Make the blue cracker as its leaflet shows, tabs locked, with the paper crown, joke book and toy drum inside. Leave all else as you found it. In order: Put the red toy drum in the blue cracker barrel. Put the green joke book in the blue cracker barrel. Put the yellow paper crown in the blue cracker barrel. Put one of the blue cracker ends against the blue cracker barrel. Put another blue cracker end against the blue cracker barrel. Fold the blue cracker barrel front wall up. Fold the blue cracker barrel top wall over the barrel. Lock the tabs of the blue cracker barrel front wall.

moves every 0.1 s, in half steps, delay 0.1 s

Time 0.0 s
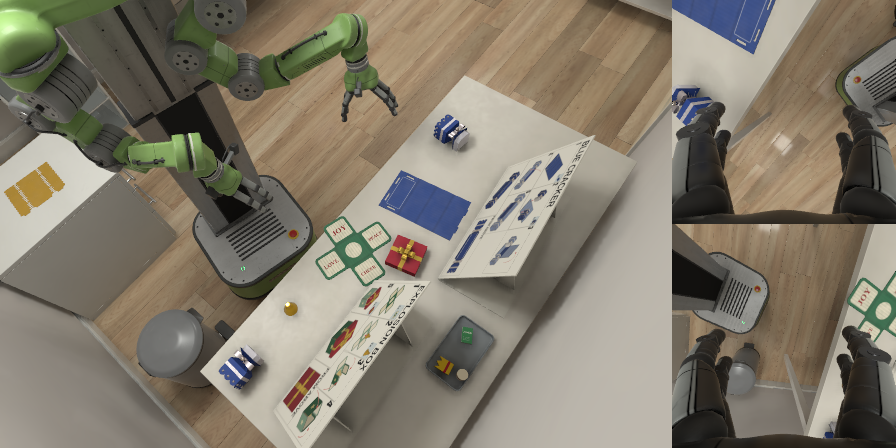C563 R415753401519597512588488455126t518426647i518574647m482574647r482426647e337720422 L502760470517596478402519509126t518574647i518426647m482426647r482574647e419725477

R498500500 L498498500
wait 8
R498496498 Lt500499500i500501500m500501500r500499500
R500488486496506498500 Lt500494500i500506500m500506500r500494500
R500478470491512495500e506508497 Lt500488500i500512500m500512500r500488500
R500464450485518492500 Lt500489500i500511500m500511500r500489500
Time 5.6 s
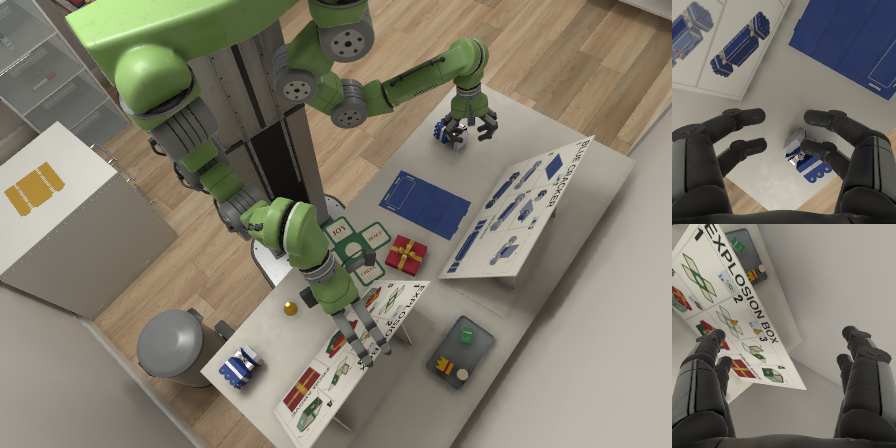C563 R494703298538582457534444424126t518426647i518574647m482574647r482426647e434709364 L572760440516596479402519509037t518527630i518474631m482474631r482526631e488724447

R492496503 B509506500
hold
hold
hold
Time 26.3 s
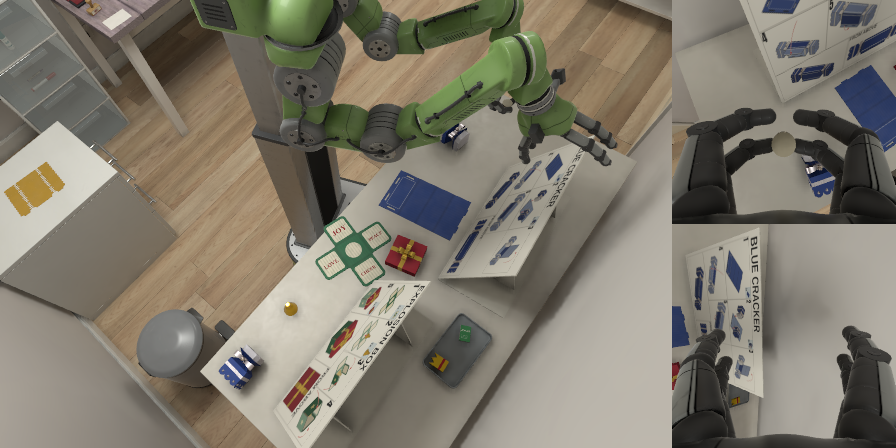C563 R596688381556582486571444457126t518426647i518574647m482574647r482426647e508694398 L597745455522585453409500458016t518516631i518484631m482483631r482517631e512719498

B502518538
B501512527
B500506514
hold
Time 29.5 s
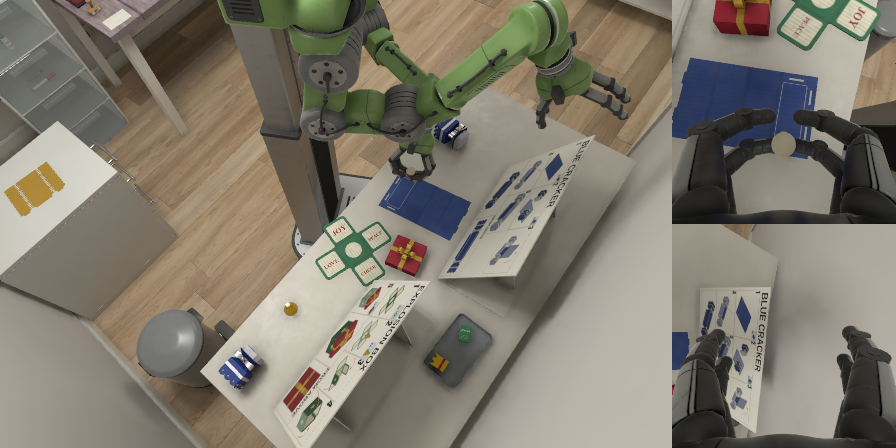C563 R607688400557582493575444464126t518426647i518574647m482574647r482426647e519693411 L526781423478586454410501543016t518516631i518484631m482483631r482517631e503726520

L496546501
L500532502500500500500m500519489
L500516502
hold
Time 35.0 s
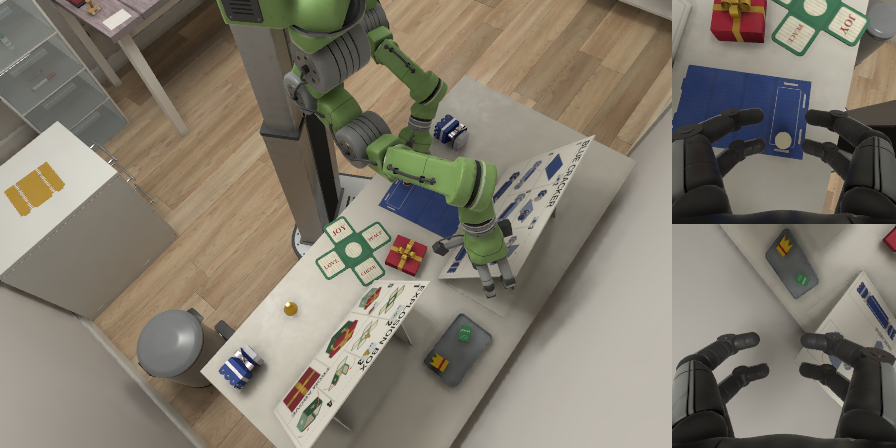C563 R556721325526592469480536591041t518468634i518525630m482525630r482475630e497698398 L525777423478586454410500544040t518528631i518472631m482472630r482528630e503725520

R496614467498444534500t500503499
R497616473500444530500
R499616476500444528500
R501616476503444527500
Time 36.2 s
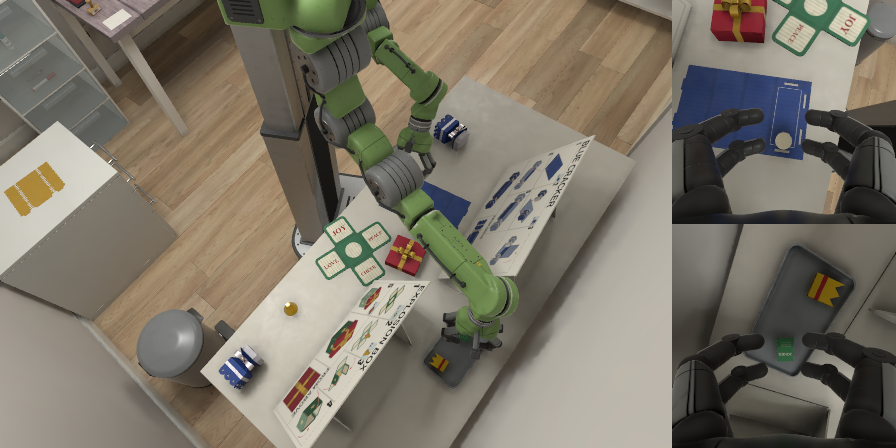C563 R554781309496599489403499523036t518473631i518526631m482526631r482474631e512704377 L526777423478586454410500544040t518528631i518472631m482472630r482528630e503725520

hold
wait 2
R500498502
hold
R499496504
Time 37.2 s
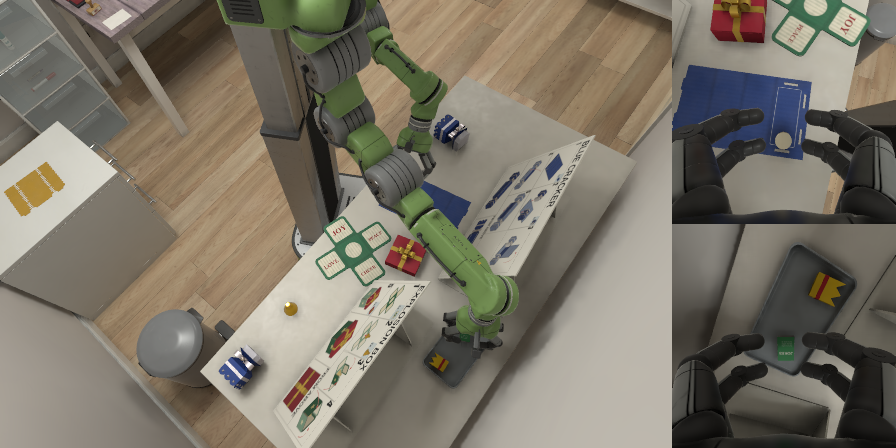C563 R554782309497599488403500523036t518473631i518526631m482526631r482474631e512704378 L525777423478586454410500544040t518528631i518472631m482472630r482528630e503725520

R498542500498504500500
R498542500
R498536500
R498526502
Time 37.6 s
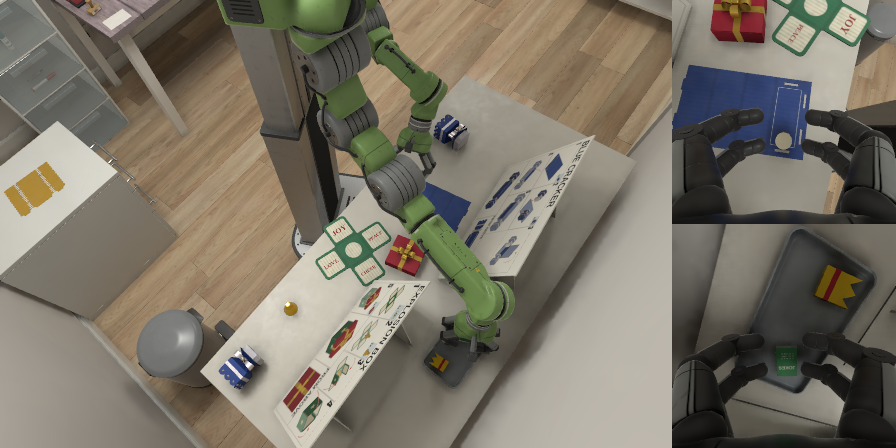C563 R554791308496599488403499525036t518473631i518526631m482526631r482474631e513706376 L526777423478586454410500544040t518528631i518472631m482472630r482528630e503725520

R500510502
hold
R498500502
hold
Rt500503500i500497500m500497500r500503500
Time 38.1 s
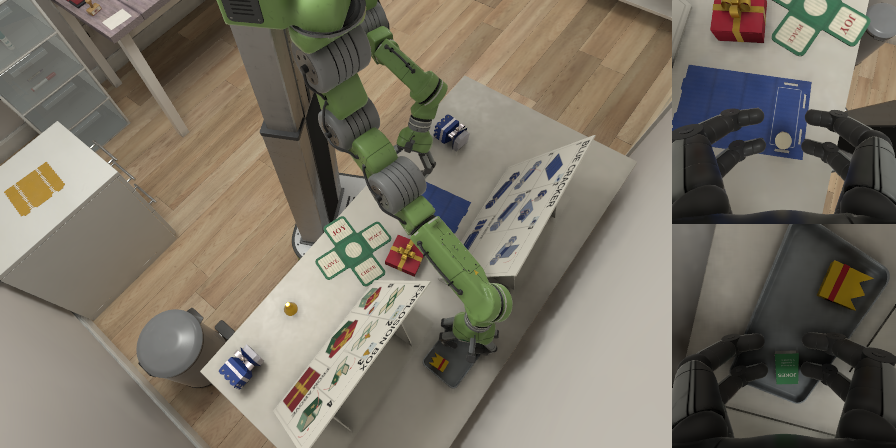C563 R554794308496599488403500525036t518473631i518526631m482526631r482474630e513707375 L525777423478586454410500544040t518528631i518472631m482472630r482528630e503725520

Rt500508500i500491500m500492500r500508500
Rt500503500i500498500m500498500r500503500
Rt500501499i500496498m500496498r500503498
Rt500503498i500494497m500493497r500506497
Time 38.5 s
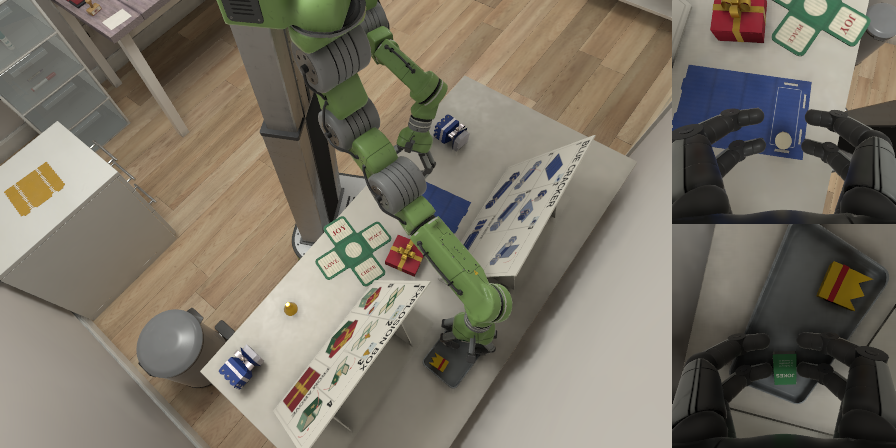C563 R554794308496599488403499525027t518478631i518521631m482522630r482478630e513707375 L525777423478586454410500544040t518528631i518472631m482472630r482528630e503725520

Rt500505498i500492497m500492497r500508497
Rm500493498
Rt500503499i500496499m500493498r500507498
hold
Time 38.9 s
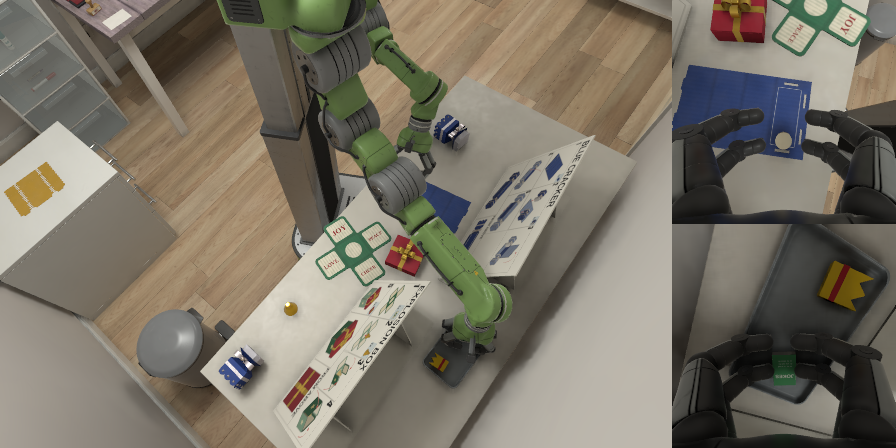C563 R554794308496599488403499525014t518483628i518514628m482519629r482481629e513707375 L525777423478586454410500544040t518528631i518472631m482472630r482528630e503725520

Rt500501500
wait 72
R500482502 L512488503501492492500
R500462502 L526474505500484484500
R498438504 L539462507499474474500
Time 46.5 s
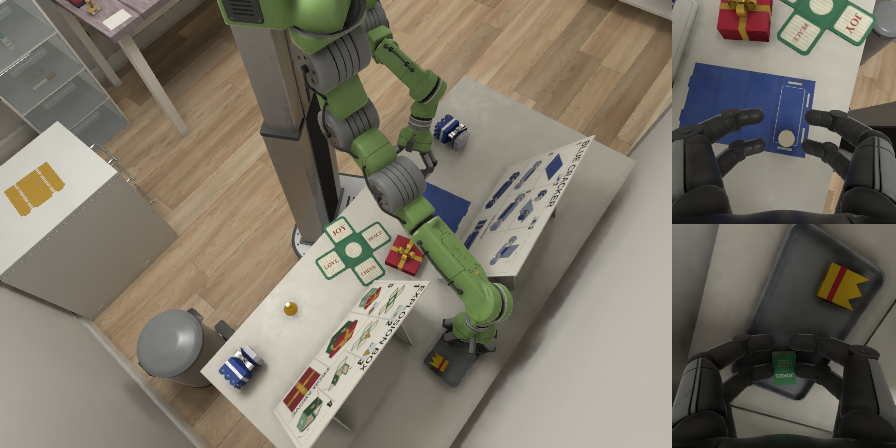C563 R554791308496599488403500525012t518484628i518512627m482518629r482481629e513707376 L528775423483587453409504540040t518528631i518472631m482472630r482528630e503725521

R494420503 L551452509500466468500
R487404504496494498500 L563442508496462465500
R481394506495490495500 L574436507494462467500
R475386507493488495500 L581432510497468479500
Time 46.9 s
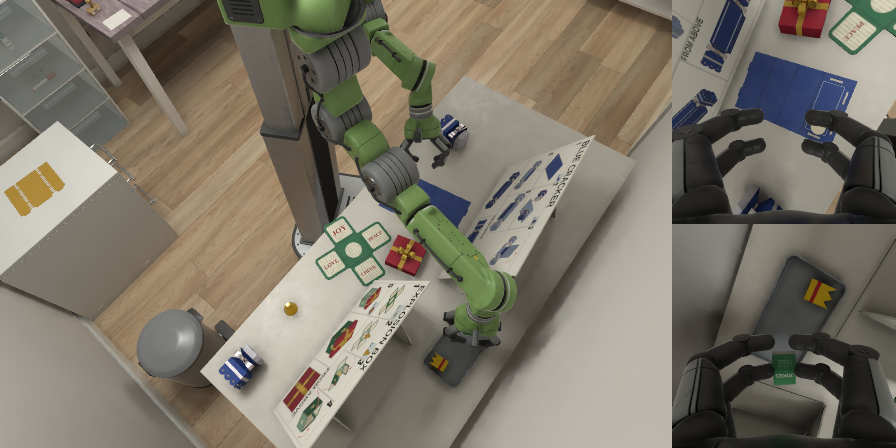C563 R553774309499599485402502522012t518484628i518512627m482518629r482481629e510704380 L541765424514586451405525517040t518528631i518472631m482472630r482528630e502723525

R473382507491488495500 L587430511499476494500
R473382507491486495500 L589430511500480500500
R473384507493486493500 L589430511500480502500
R471384506493486493500e482488514 L589432513500478502500
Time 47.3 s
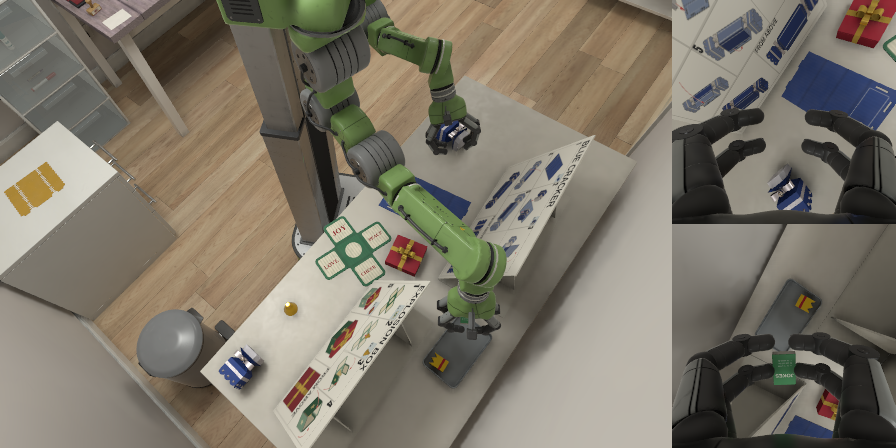C563 R547749310506597478401508512012t518484628i518512627m482518629r482481629e503699387 L560750427526585454404529500040t518528631i518472631m482472630r482528630e503721518

R473382509493486493500e488504502 L589430513500478500500e522494469
R473380509493488493500e493500493 L589430513500480500500e547478447
R471380508493488493500e496484487 L589428511500480502500e557472447
R471382508493486493500e496480483 L589430511500480500500e559470451
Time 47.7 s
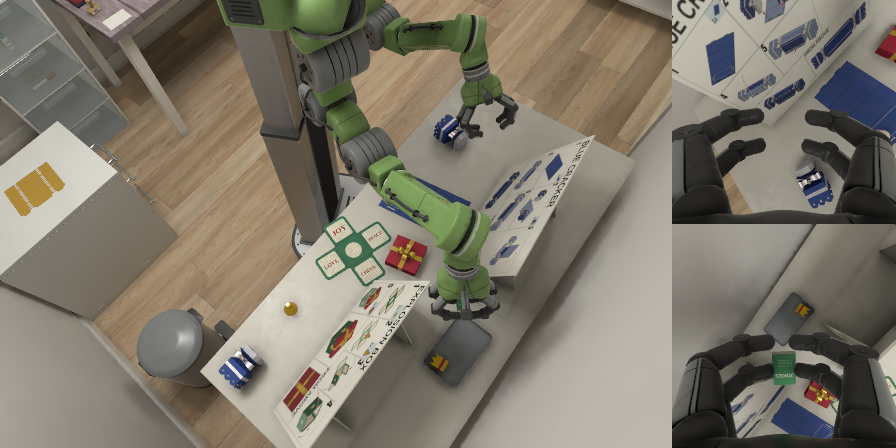C563 R542723311514595473401515502012t518484628i518512627m482518629r482481629e499698389 L580735429532585458405528485040t518528631i518472631m482472630r482528630e511718507

R474384511491484493500e499478480 L587432511498480500500e560468455
R485388524489482489500e496478487 L587430513498482504500e568462454
R501402542488478486500e493480505 L583430511497484512500e541478475
R530454564487478490500e498510528 L575436510497490524500e538476483
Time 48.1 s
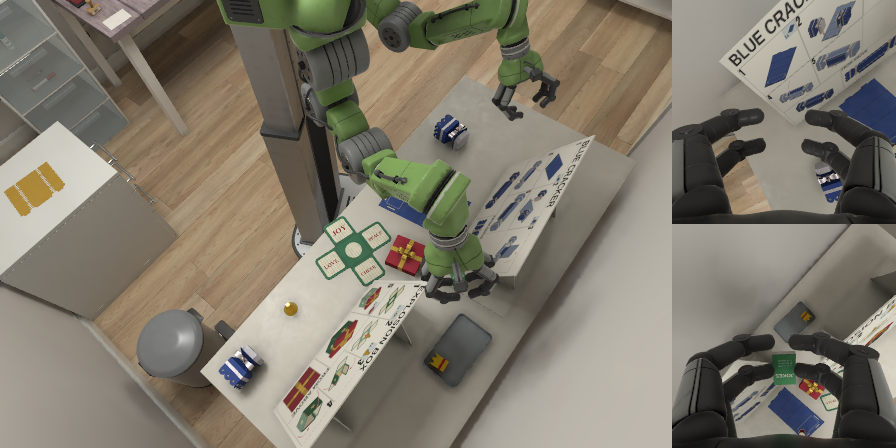C563 R539699315525591467403522488012t518484628i518512627m482518629r482481629e498694386 L599720431535585461407524471040t518528631i518472631m482472630r482528630e525711497

R555510577489482495500 L567442509497496536500
R567550577490488499500 L554452507500500534500
R568570571492490499500e500562550 L536466505499500522500
R564578569494492497500 L514486502500498512500
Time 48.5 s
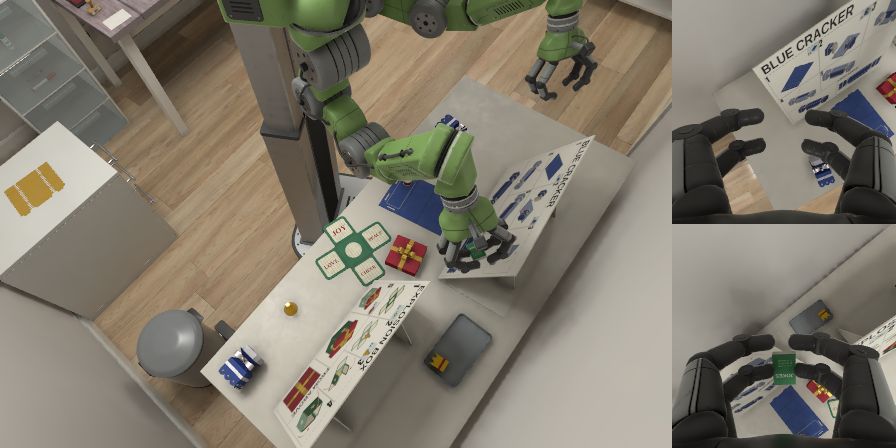C563 R551703330532587463406523474012t518484628i518512627m482518629r482481629e498702394 L612710432516590460405503468040t518528631i518472631m482472630r482528630e544695490

R560576566494492497500 L500492502
R558574566494490497500
R560574568493490495500
R561570572493492495500
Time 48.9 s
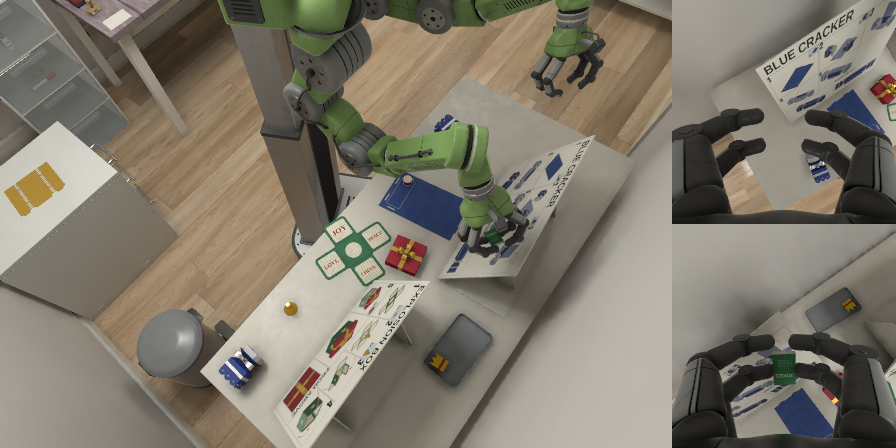C563 R565720343536585460408523467012t518484628i518512627m482518629r482481629e497715404 L613708432514591460405500467040t518528631i518472631m482472630r482528630e547691489

R558562580494490497500
R544536594502488500500
R527508606512488503500
R506482612517488506500
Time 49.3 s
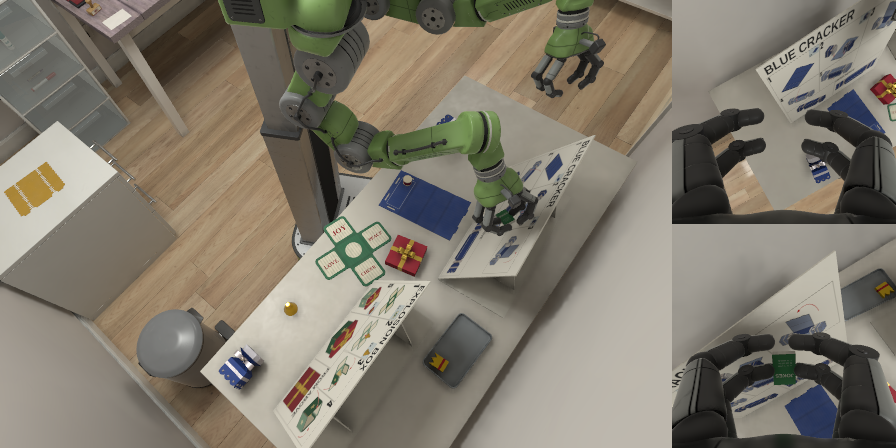C563 R576730362539584462411523460012t518484628i518512627m482518629r482481629e493721411 L613709432514591461405500467040t518528631i518472631m482472630r482528630e547691489

R490470612519488506500
R474484610518482504500
R462508606516476502500
R451536597512472498500
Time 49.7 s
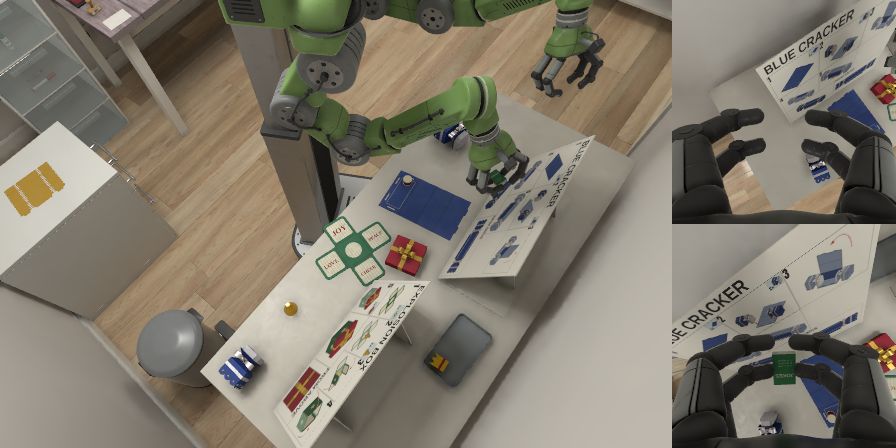C563 R573727386539589476415525453012t518484628i518512627m482518629r482481629e490718414 L613709432514591460405500467040t518528631i518472631m482472630r482528630e547691489

R445556586509472493500
R444562576509472493500
R449558568509474493500
R459548553507480495500
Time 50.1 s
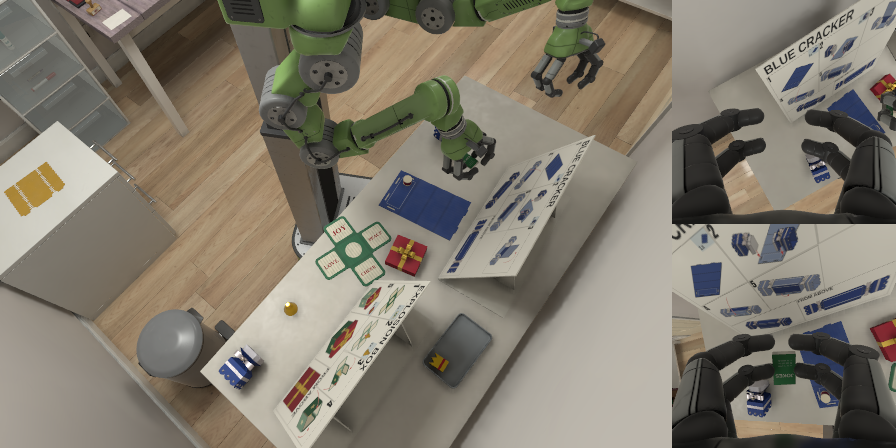C563 R563739404547588491427532439012t518484628i518512627m482518629r482481629e470723417 L613708432514591460405500467040t518528631i518472631m482472630r482528630e547691489

R471532537506486497500
R486516518
R495506507
hold
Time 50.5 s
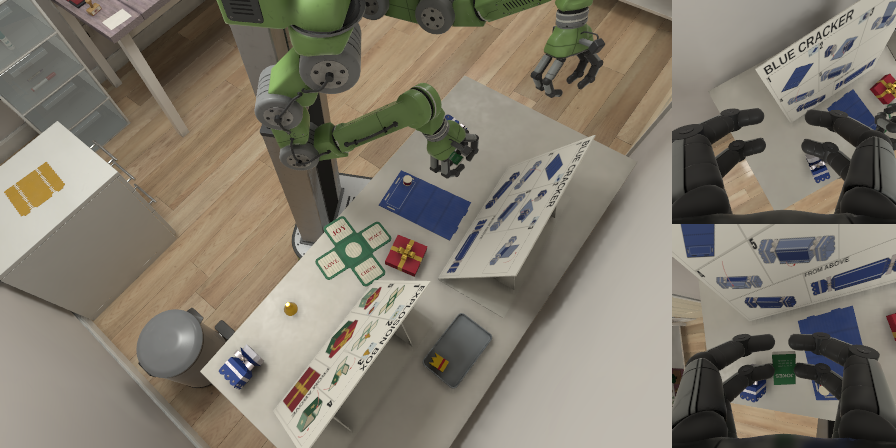C563 R558745411549587497433535434012t518484628i518512627m482518629r482481629e458723417 L613708432514591460405500467040t518528631i518472631m482472630r482528630e547691489

hold
hold
hold
L496498501
R496500499 L496496501
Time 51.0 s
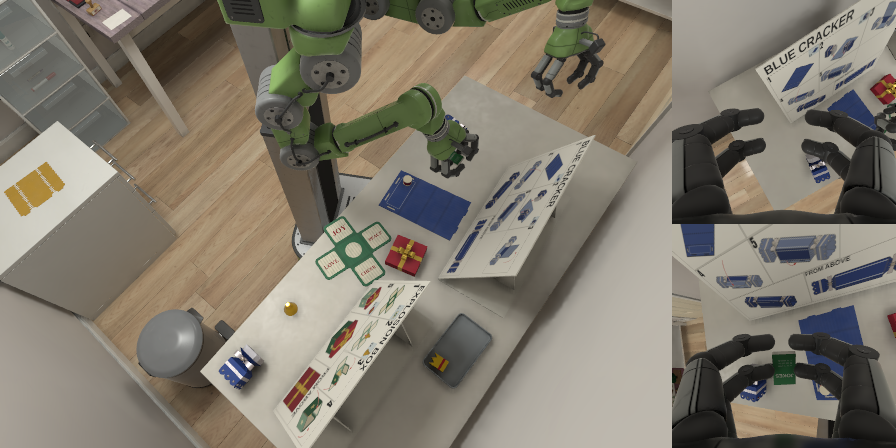C563 R558745411549587498433536434012t518484628i518512627m482518629r482481629e458723417 L613708432514591460405500467040t518528631i518472631m482472630r482528630e547691489

hold
hold
hold
B500500498
B502499491
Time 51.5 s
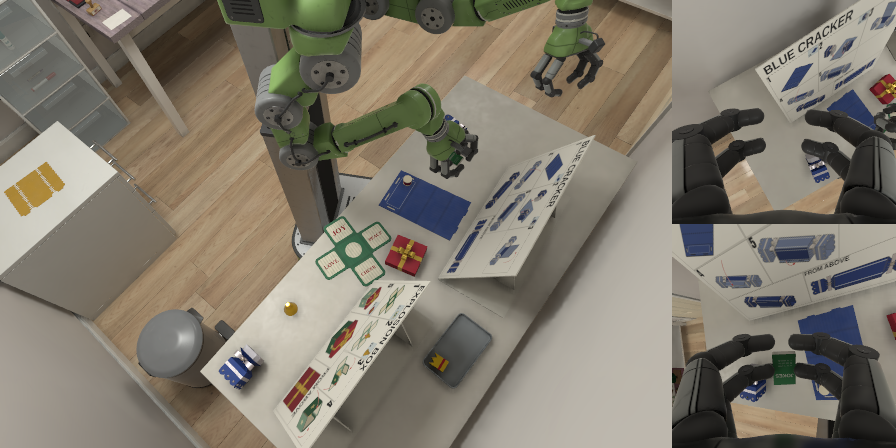C563 R558745411549587498433536434012t518484628i518512627m482518629r482481629e457723417 L613708432514591460405500467040t518528631i518472631m482472630r482528630e547691489

B504498481
B505497470
B506497460
B508496451
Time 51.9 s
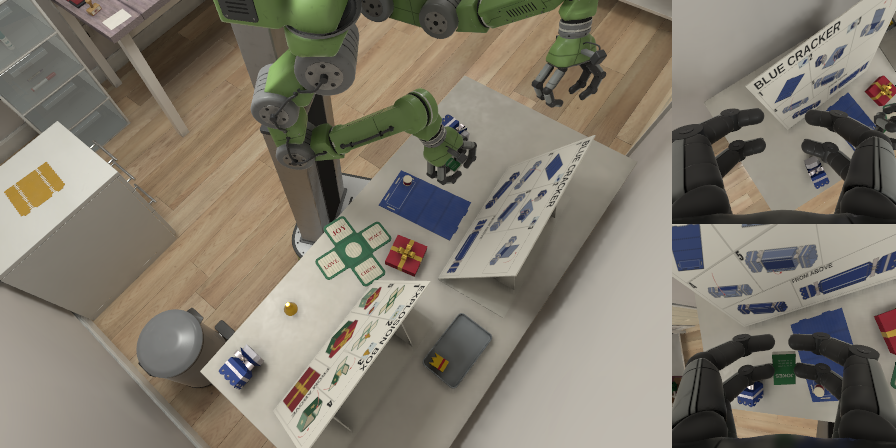C563 R555745405549587494429535439012t518484628i518512627m482518629r482481629e456723417 L612708422511591459403500474040t518528631i518472631m482472630r482528630e549691484

B510495443
B511494437
B512494430
B512493426
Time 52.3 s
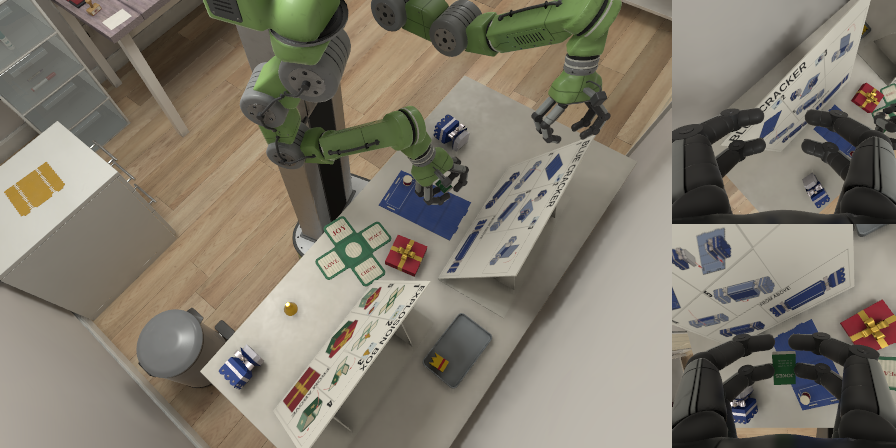C563 R546745388547587486419535452012t518484628i518512627m482518629r482481629e451723418 L605708395504591458400500491040t518528631i518472631m482472630r482528630e554691469

B513493422
B513492420
B513492419
B513492420
